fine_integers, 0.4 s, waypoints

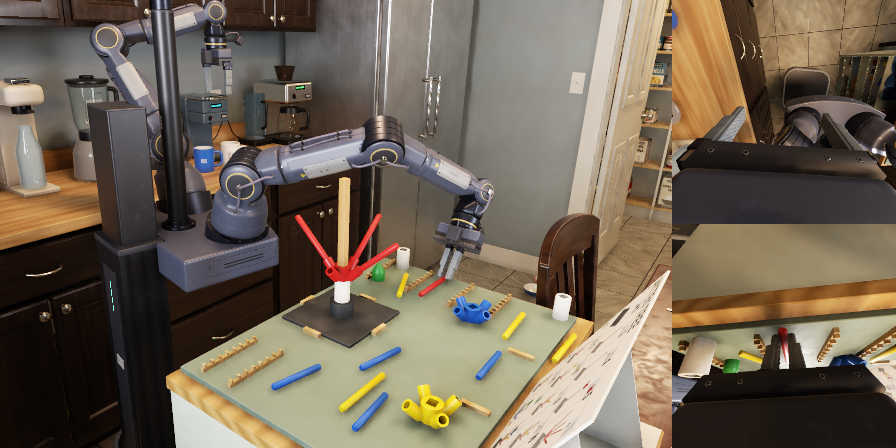R 391 -565 28, -57 -10 -82, 17 -99 0, 11. L 251 250 407, 0 0 -100, 0 -100 0, 110. Base. Camera -619 -1285 580, 63 70 -33, 75 -66 2
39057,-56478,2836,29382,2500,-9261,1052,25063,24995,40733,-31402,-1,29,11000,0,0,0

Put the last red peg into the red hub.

35921,-56668,14199,27766,8580,-7198,49,25075,25013,40727,-31407,-1,8,11000,-9,-2,-1
